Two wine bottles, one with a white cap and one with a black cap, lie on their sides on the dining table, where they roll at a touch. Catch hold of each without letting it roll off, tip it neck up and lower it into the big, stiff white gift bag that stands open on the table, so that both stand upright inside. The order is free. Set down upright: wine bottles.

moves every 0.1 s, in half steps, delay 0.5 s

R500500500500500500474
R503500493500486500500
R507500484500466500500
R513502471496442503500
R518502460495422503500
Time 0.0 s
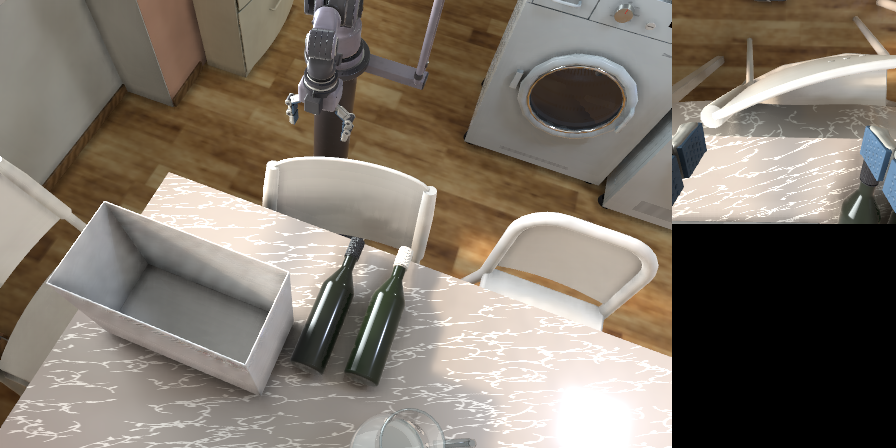C562 R502721423500600500594500465106

R521504453491408506500
R522504449489404508500
R522506449488404513500
R522508447485406517500
R524510444485406519500
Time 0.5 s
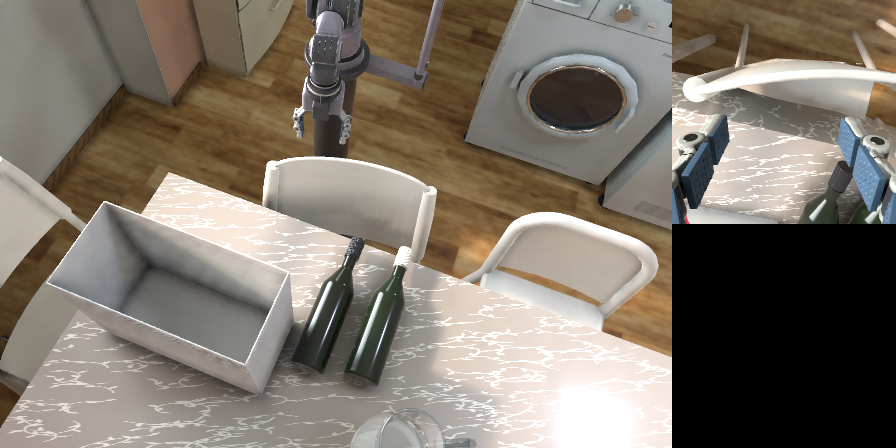C562 R504722418499600498600501496080

R523512442486406523500
R525514442487406527500
R525516442488408531500
R527518440488410533500
R528522435491410536500
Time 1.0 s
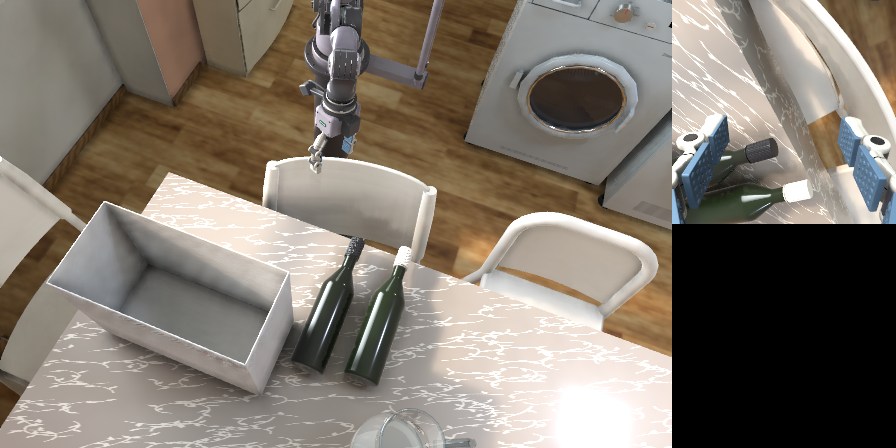C562 R510723404494599485566515573080

R527530433496410540500
R529536433498412541500
R530544435500416541500
R527552440504420540500
R521550451507434533500
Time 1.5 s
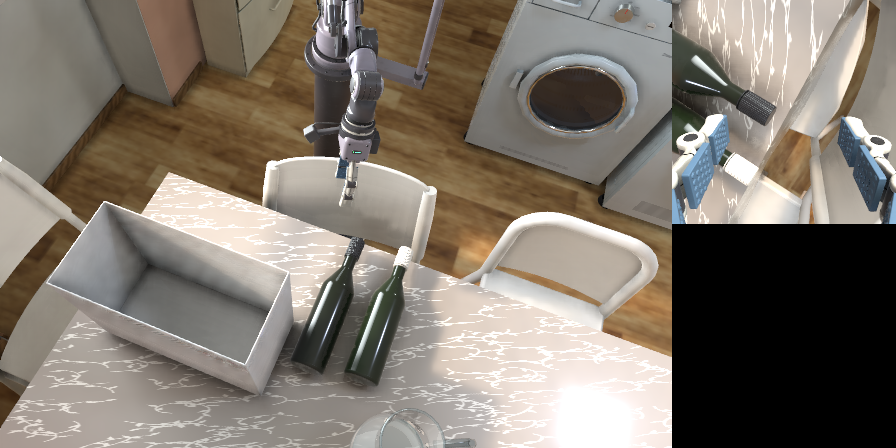C562 R517728388488594467482530594080

R516544466505452524500
R509528484503472514500
R503512495503488505500
R500502500
hold
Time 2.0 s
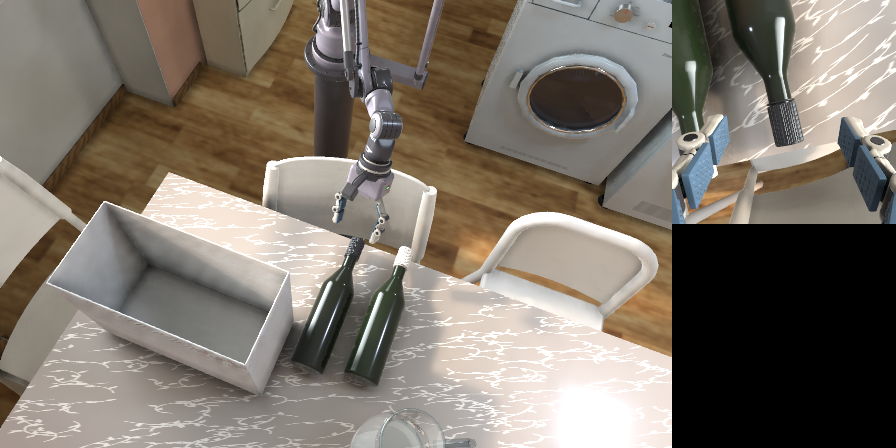C562 R524740371483589457414509551080

R498500500500500500486
R495512497
R491530494
R488548490
R488560492
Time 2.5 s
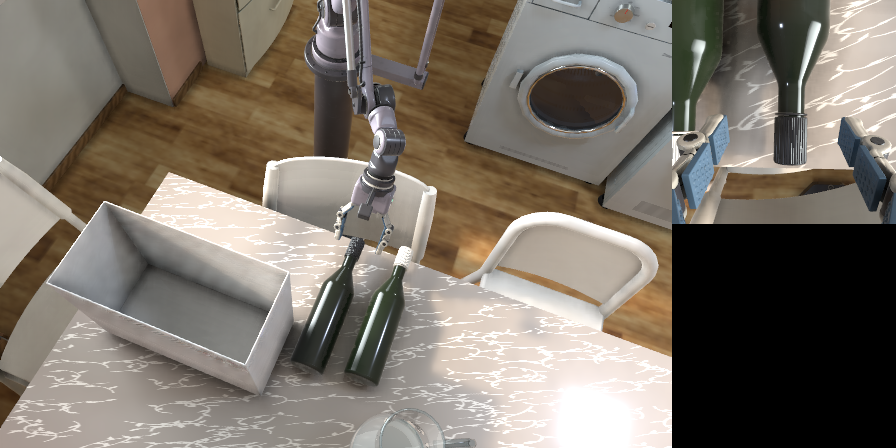C562 R526745367483588456406499535080

R493558495
R496548499500502500500
R498530498
hold
hold
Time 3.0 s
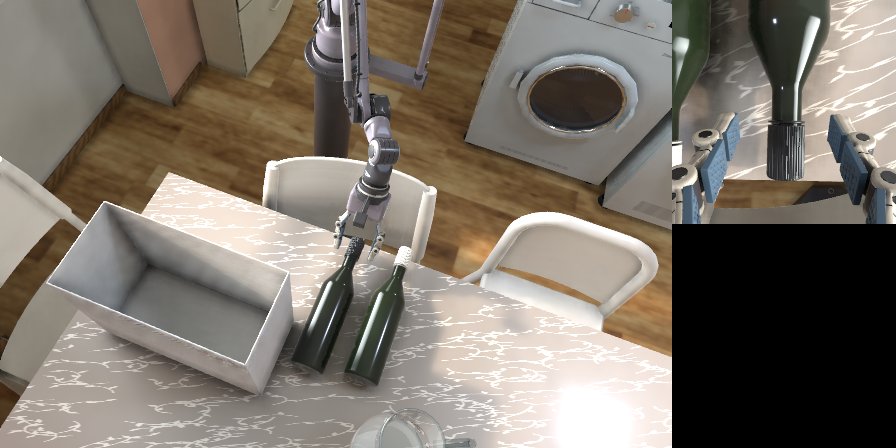C562 R523752366483588456406500535066

R500498502500500500461
hold
hold
hold
hold
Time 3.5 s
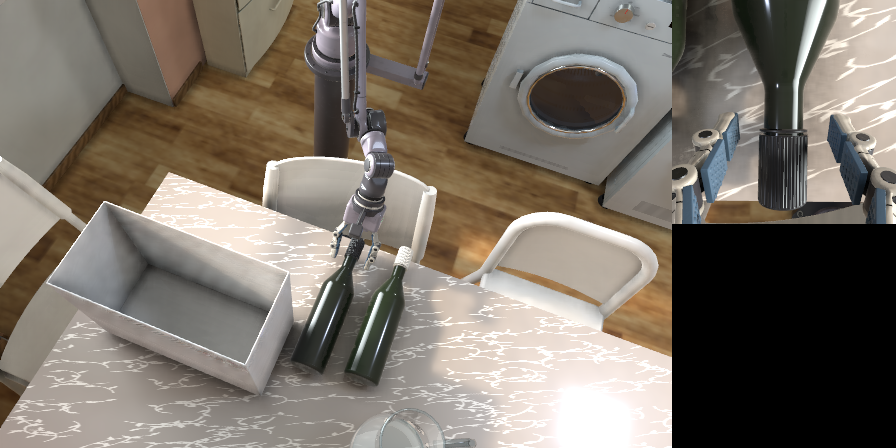C562 R523761365483588456407500536066

hold
hold
hold
hold
hold
R499482496498500500495
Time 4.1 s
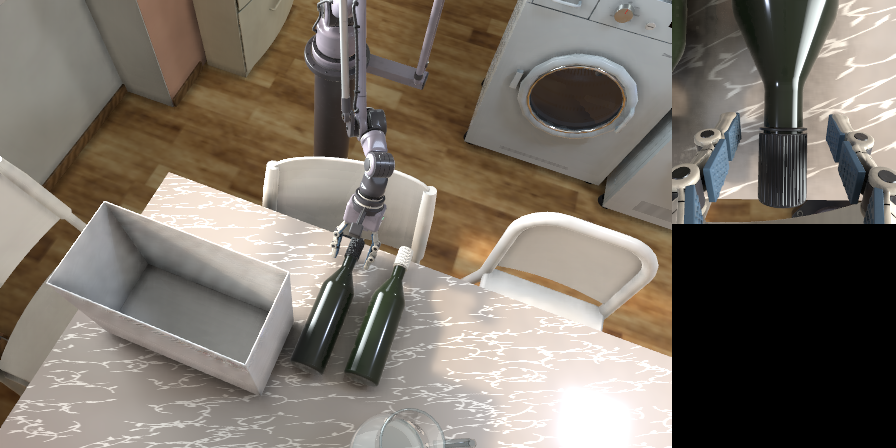C562 R523761366483588456407500536046

R498460492496500501500
R495432487492500502500
R492414481489500504500
R491402475487500505500
R490398469485500505500
R486396460485500505500
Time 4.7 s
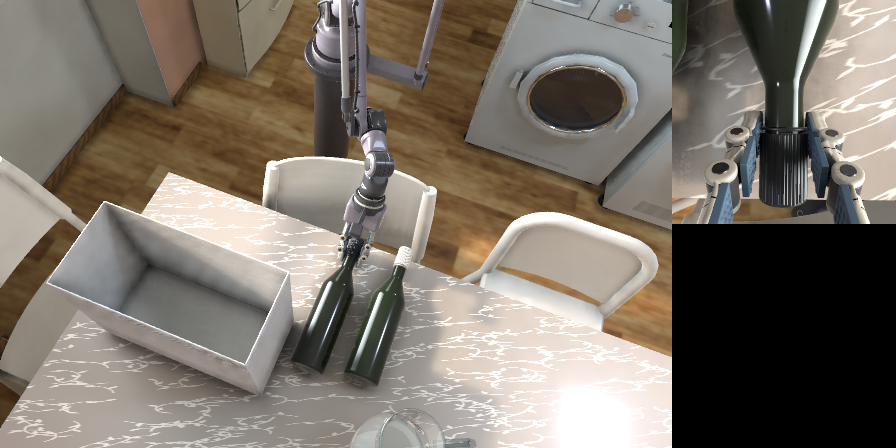C562 R523760365483588456407499536031

R482398453485500505500
R480404441485498505500
R476412433483498505500
R472424422483500505500
R471434414485500505500
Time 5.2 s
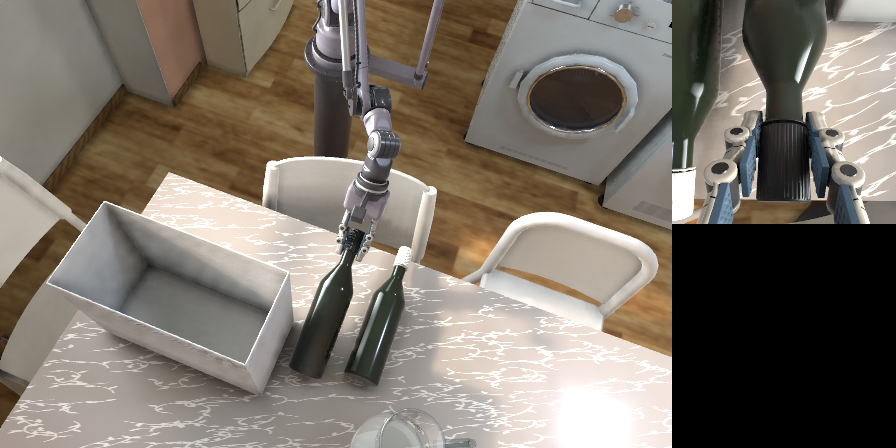C562 R521738360480584449407500536031

R469446406485500505500
R467456405485500505500
R467468407485500505500
R469480414487500505500
R474486430488500502500
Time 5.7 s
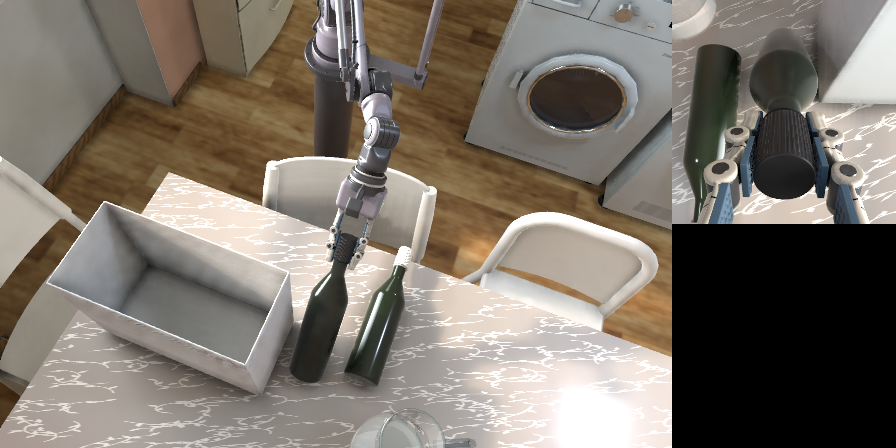C562 R514714343477576439406500535031

R480488443490500502500
R485474458489498504500
R492452471489498504500
R496420489487500505500
R502400500485500505500
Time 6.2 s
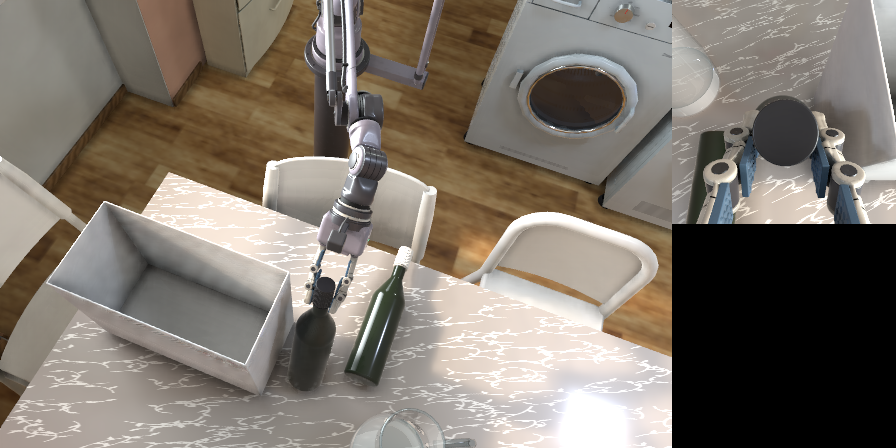C562 R505704319473568431407499536031

R503390505481500506500
R504388507481500506500
R504384507483500505500
R504386507485500507500
R503386505485500507500
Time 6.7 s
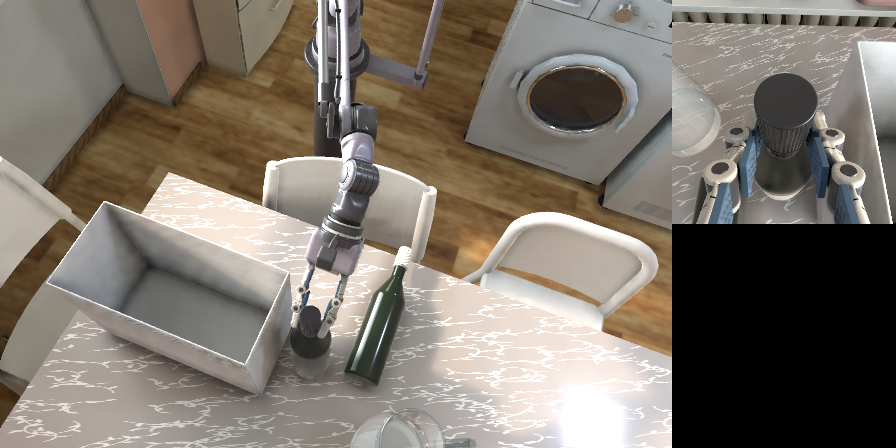C562 R501695309472561426406500535031

R501384506485500505500
R501384504487500505500
R497386505489500504500
R481390508
R460402514
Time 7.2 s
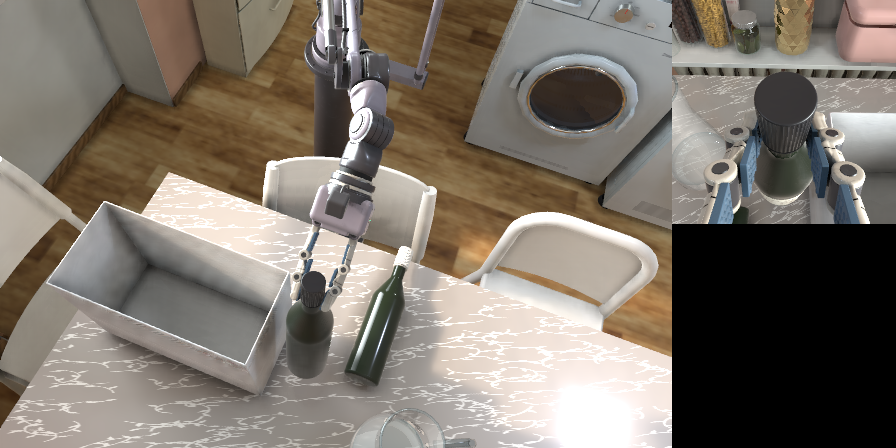C562 R502665311469549419406500535031

R432436526
R411470534
R402488538
R410494538
R431494530498500500500
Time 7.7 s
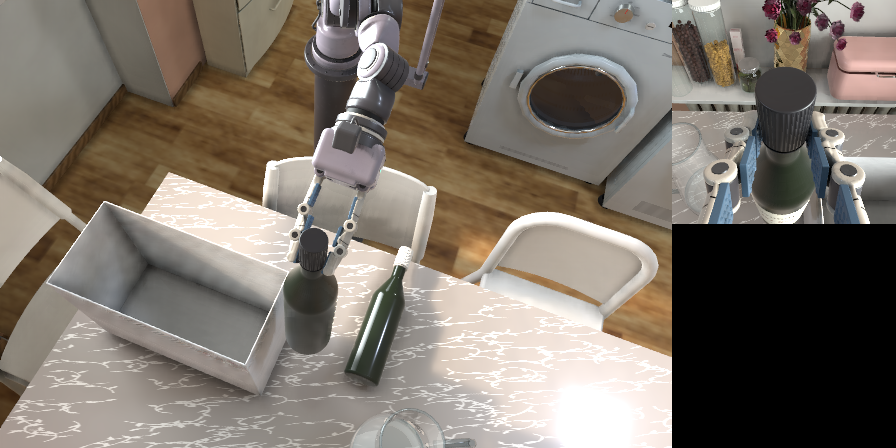C562 R501636312468542415406500535031

R449494522
R474494511
hold
hold
hold
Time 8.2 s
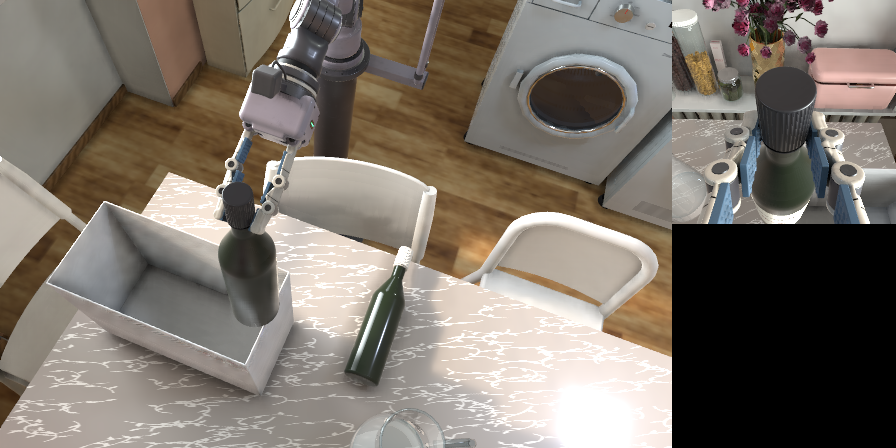C562 R479628321468541415406500535031

R479506508
R456520513
R433534520498502502500
R423546522498504500500
R417558525504508499500
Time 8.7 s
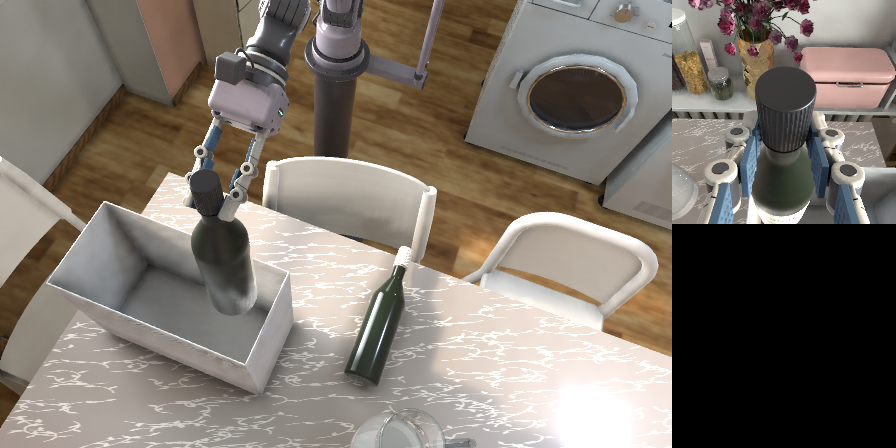C562 R472628324468541415406500535031

R417566523511512496500
R425572521513516493500
R431578520511516494500
R438584518511512496500
R444590517511510494500
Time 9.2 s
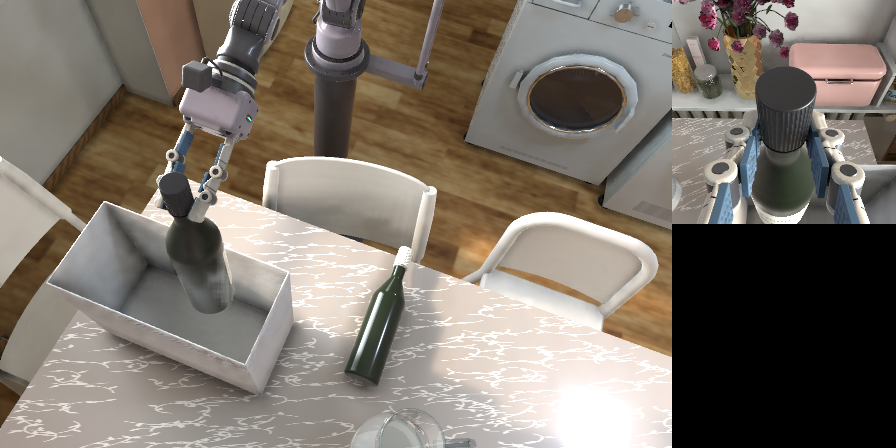C562 R460636327467540415407500536031

R456594515509510494500
R464596513505508497500
R469600510500506500500
R475600509496504503500
R487594507496502503500
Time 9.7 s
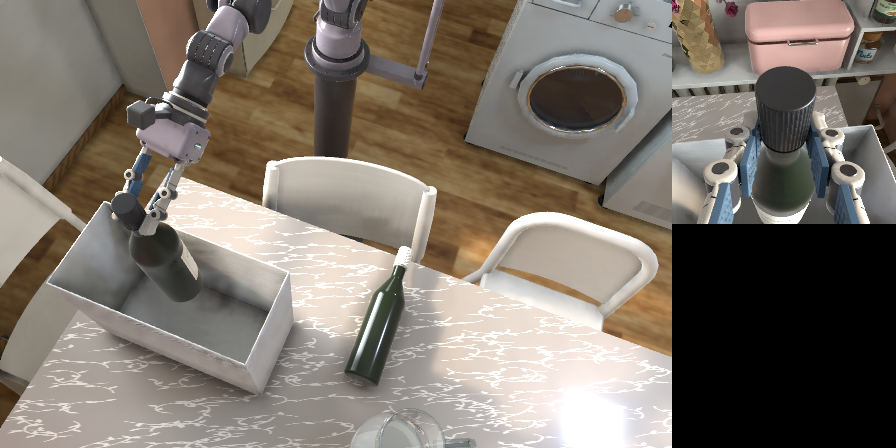C562 R440657332459551424412500547031

R491586506496500501500
R496566503498500500500
R498544502
R500526502
R501516504
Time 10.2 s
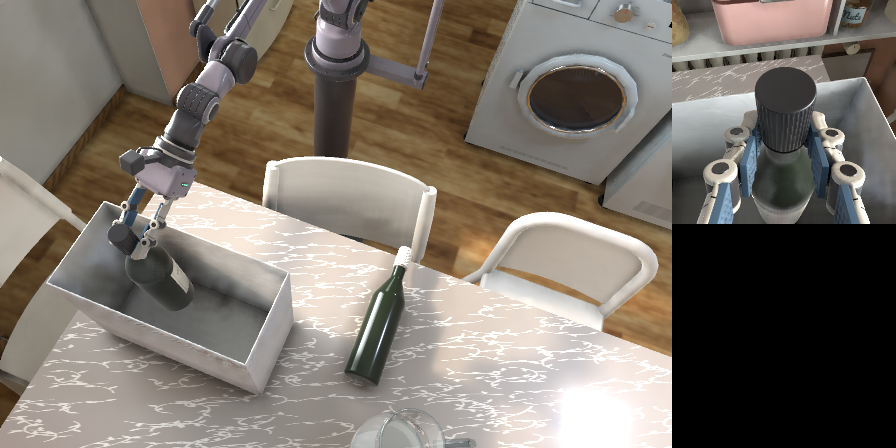C562 R430685335455553428415500553031

hold
R500506502
hold
hold
R500496502498500500500
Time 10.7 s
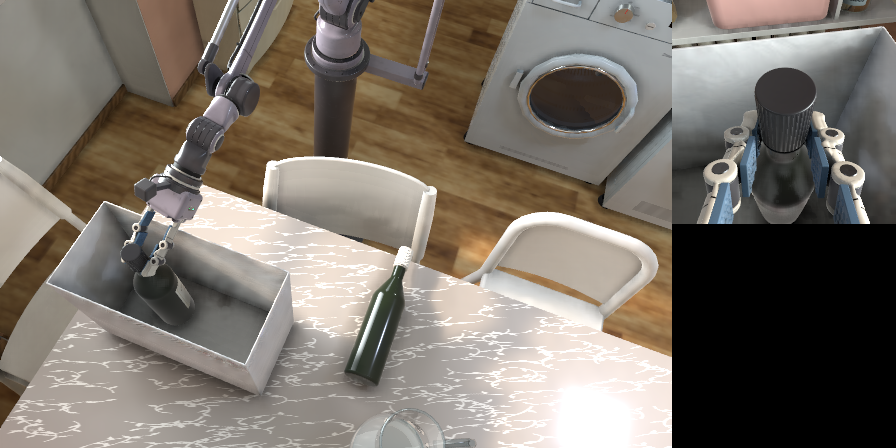C562 R428703335455552427415500553031

hold
hold
hold
hold
hold
hold
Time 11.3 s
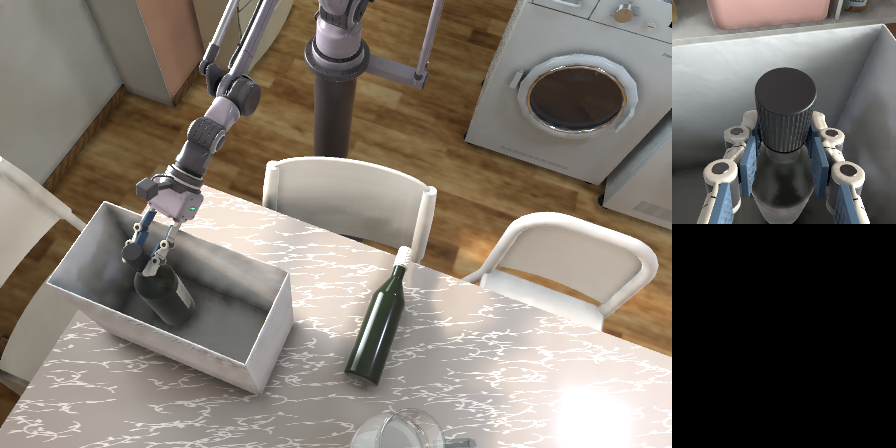C562 R429703336455551427415500553031

hold
hold
R500500500500500500540
R500500500500500500540
R500500502500500500540
R500502502500500500535
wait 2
R500498502
R509490515504500499500
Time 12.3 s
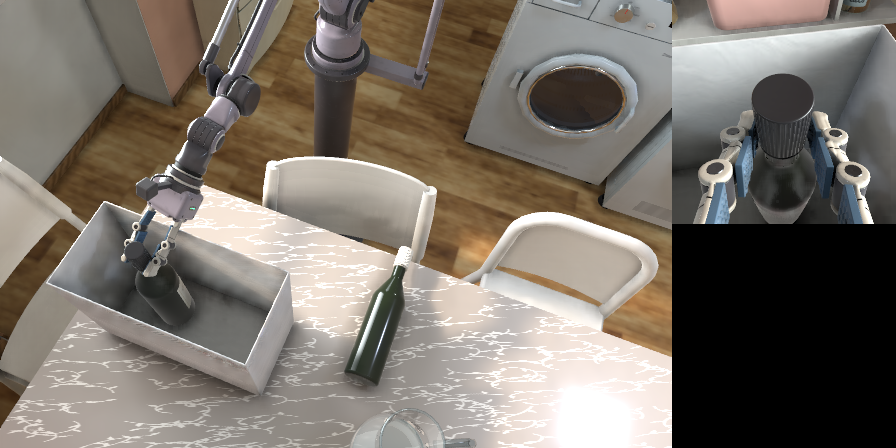C562 R428702336455551427415500553044

R520478531
R536462550
R549448564
R568450564502500498500
R582462555504498497500
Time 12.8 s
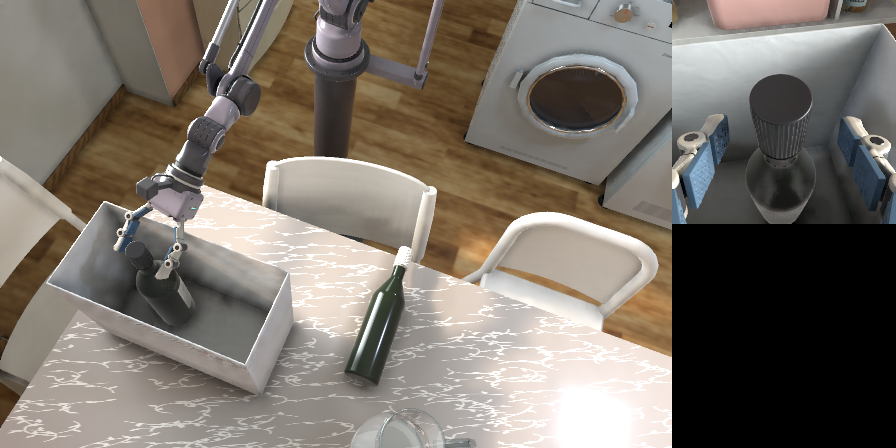C562 R429702336455551427415500553079

R596476544507496496500
R603490537509496494500
R607500527511496494500
R608508521513494493500
R609516517513494491500
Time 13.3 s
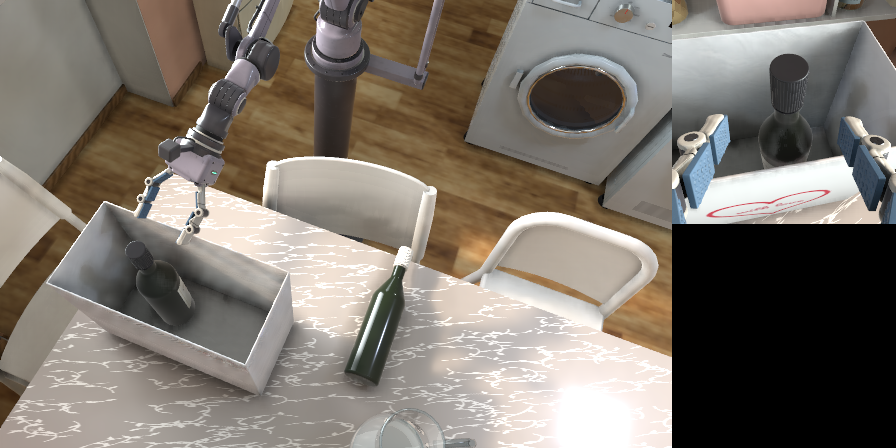C562 R440692349455553428415500553079

R609522513515494491500
R610528511517494493500
R610534509517492493500
R605538506516492491500
R603542504516492491500
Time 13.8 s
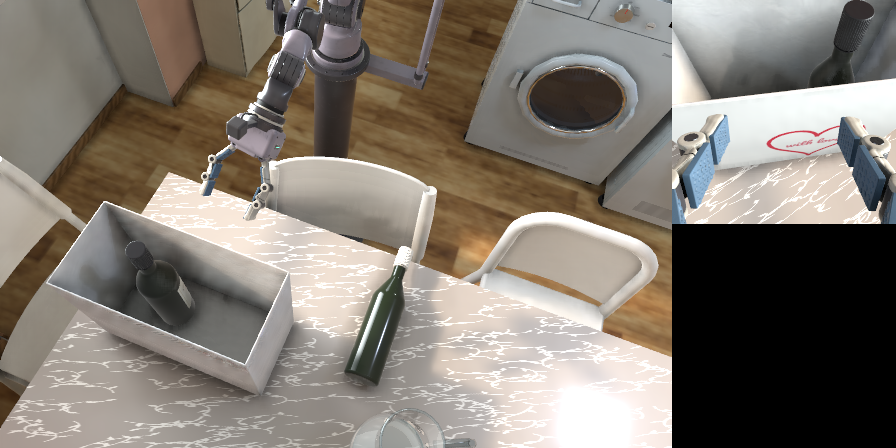C562 R467690358461561431413499549079

R603546504516492491500
R602550502517492493500
R598556501517494493500
R594560502517494493500
R590564500515494493500
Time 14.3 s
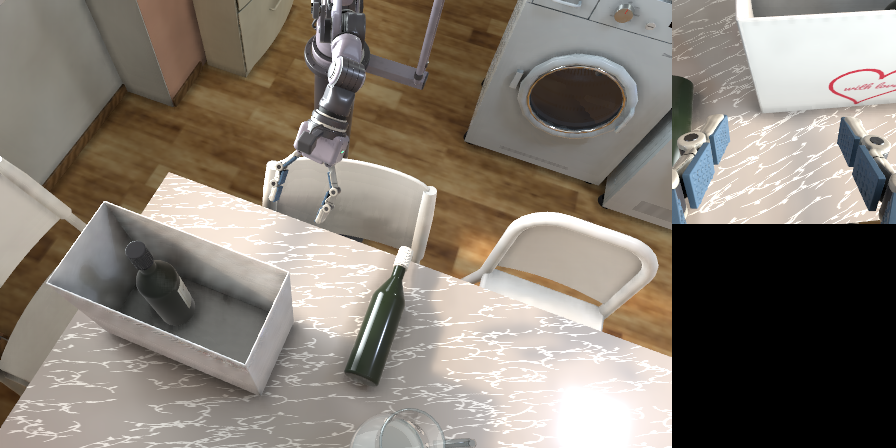C562 R497697361469573439410499544079

R588568501513494493500
R582574502511494496500
R578578501509496496500
R567582501505498497500
R556584503504498497500
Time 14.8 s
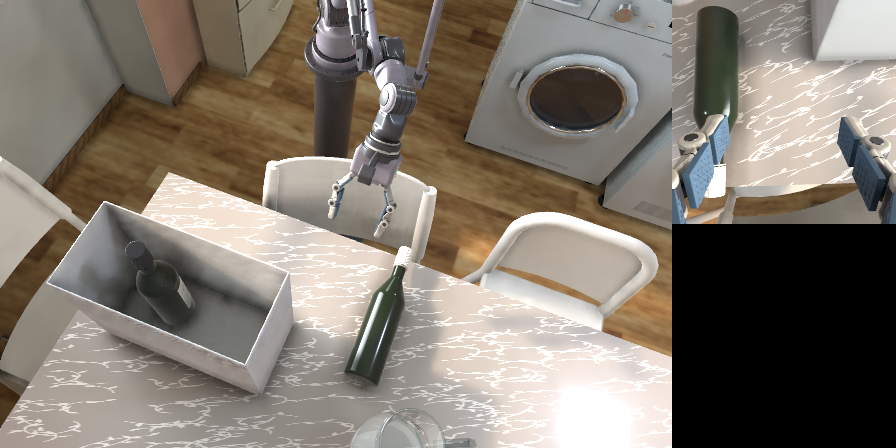C562 R523712361478583449408499539079

R539572502
R523554504
R511530502
hold
R500500500
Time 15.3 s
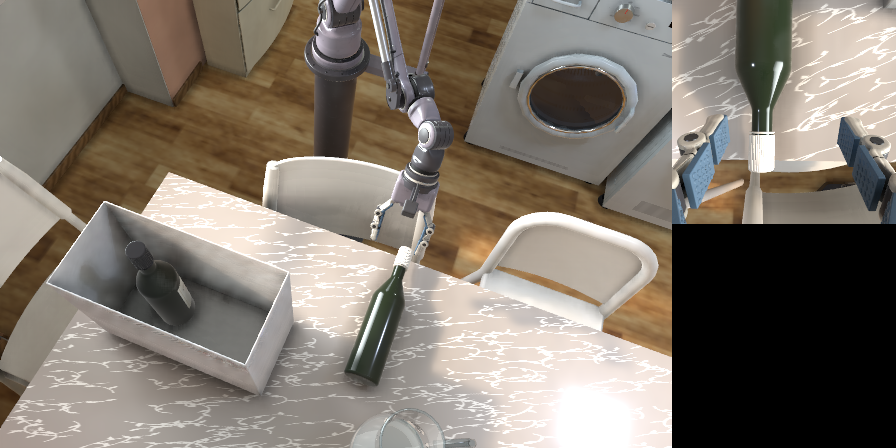C562 R545732361483588455406499535079

hold
R500502500500500500486
R498518498
R497538496
R497554496
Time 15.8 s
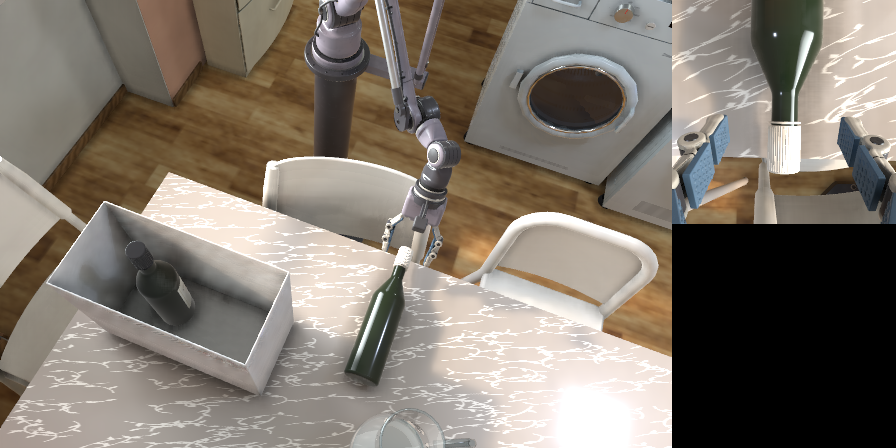C562 R551744361484588456406500535079

R497562496500502500500
R498556498
R500542500
R500524500
hold
hold
